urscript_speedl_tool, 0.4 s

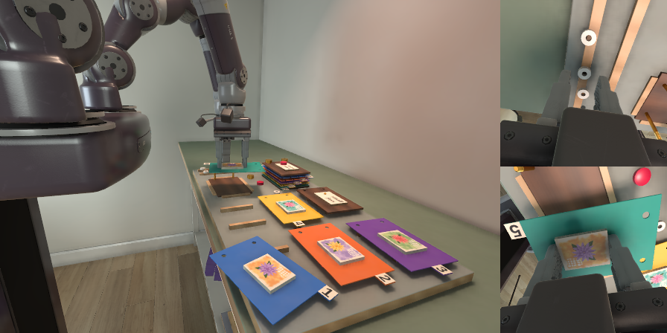R -46 158 619, 1 100 0, 99 -1 13, 58. L -90 196 842, 0 100 0, 34 0 -94, 32. Base. Camera 261, 1 26 97, 100 -3 0

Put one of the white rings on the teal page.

speedl(in_tool([0.001, 0.000, 0.007, -0.01, 0.00, -1.90]), a=5) # right
rq_move(106) # right
speedl(in_tool([0.000, 0.000, 0.000, 0.00, 0.00, 0.00]), a=5) # left
rq_move(169) # left
set_base([0.000, 0.000, 0.000])
